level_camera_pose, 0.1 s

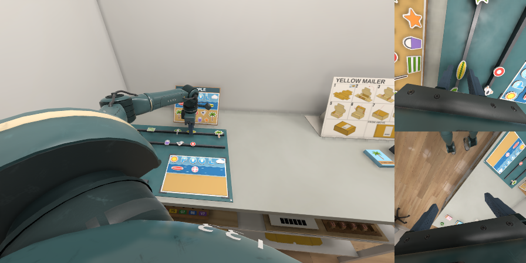R 328 44 124, 0 100 0, -71 0 71, 110. L -31 516 588, 0 100 0, -7 0 -100, 34. Base. Head 45 42. Camera 548, 0 67 74, 100 0 0
R582511281500600500429500571110 L492629397500600500493500400034 B500500500 E500500

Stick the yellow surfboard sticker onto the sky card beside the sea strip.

L492630397500600500493500400034
